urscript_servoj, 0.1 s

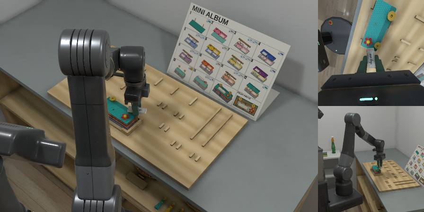R joints -17 25 99 0 55 99, 469 58 116, 0 0 -100, 99 15 0, 21. Torso joints 415. Camera -380 -340 1145, 63 24 -74, 35 -94 0
servoj([-0.3014, 0.4428, 1.7324, -0.0052, 0.9649, 1.7252])
rq_move(205)
set_torso([0.415])

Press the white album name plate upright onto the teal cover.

servoj([-0.4256, 0.4930, 1.6919, 0.0051, 0.9555, 2.1360])
rq_move(229)
